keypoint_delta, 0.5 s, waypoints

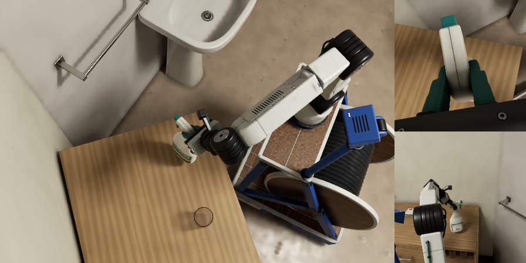R 70 1146 412, -43 78 45, 72 0 69, 24. Camera 1443, 8 94 34, 100 -8 0

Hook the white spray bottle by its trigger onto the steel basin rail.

R466484593516500518482500485
